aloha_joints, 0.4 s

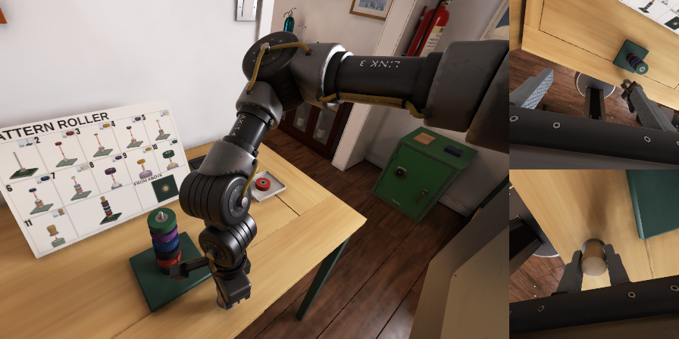R joints 81 7 -127 109 -56 -20 -61, 368 -97 39, -1 0 -100, 94 -34 -1, 30. L joints 136 8 -128 76 -74 51 150, 571 158 513, 0 0 -100, 0 -100 0, 110. Torso joints 844. Camera 205 89 582, 45 -64 -62, -76 -64 11
[2.372, 0.134, -2.239, 1.332, -1.287, 0.889, 2.621, 1.00, 1.420, 0.114, -2.222, 1.905, -0.973, -0.342, -1.059, 0.27, 0.844]

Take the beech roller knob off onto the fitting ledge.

[2.372, 0.134, -2.239, 1.332, -1.287, 0.888, 2.621, 1.00, 1.394, 0.108, -2.232, 1.876, -0.963, -0.359, -1.070, 0.00, 0.844]
